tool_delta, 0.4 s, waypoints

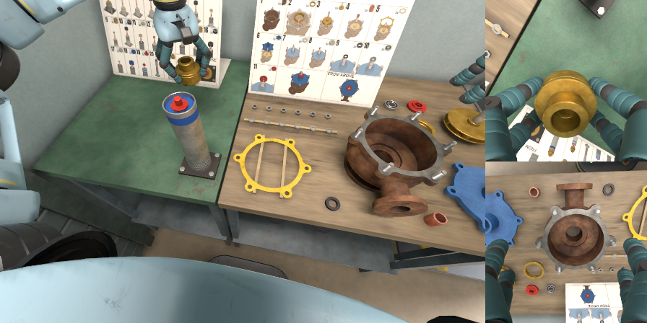R 365 167 210, 0 100 0, -98 0 21, 112, tips 19 -66 131, 19 66 131, -19 66 131, -19 -66 131. L -133 287 439, 0 100 0, -90 0 -43, 43, tips 19 29 131, 19 -30 131, -19 -30 131, -19 29 131. Base. Camera 1287, 0 85 53, 100 0 0

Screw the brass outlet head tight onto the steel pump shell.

R501500500i500500500 L542515454500500418485t500487497i500520494m500520494r500480495 B500500500
